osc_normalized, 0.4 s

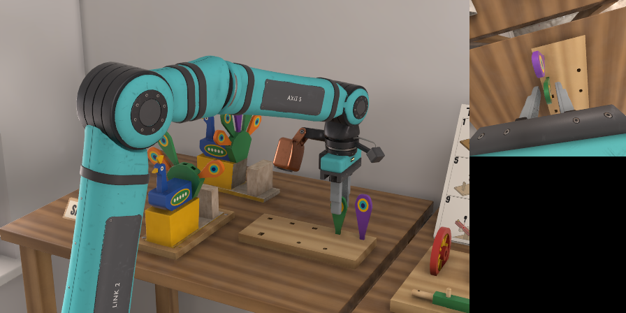R 663 -293 87, 0 0 -100, -98 18 0, 30. Base. Camera -848 -605 745, 89 32 -34, 34 -94 -1

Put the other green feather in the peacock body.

[0.004, 0.014, 0.003, 0.000, 0.000, 0.000, 0.45, 0.000, 0.000, 0.000]
